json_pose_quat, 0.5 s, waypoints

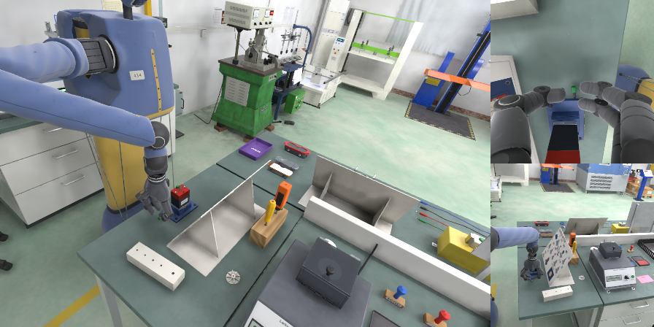R 624 -334 42, -1 0 -100, -100 6 1, 20, tips 0 -22 158, 15 21 160, -15 21 160. Base. Camera 1223 -786 826, -40 72 -57, 81 57 15
{"arm": {"position": [0.624, -0.334, 0.042], "rotation": [0.005, 0.687, -0.726, -0.006], "gripper": 0.020, "thumb": [0.000, -0.022, 0.158], "index": [0.015, 0.021, 0.160], "middle": [-0.015, 0.021, 0.160]}, "base": [0.000, 0.000, 0.000]}

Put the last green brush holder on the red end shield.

{"arm": {"position": [0.623, -0.335, 0.027], "rotation": [0.000, 0.857, -0.515, -0.003], "index": [0.015, 0.022, 0.160], "middle": [-0.015, 0.020, 0.160]}}
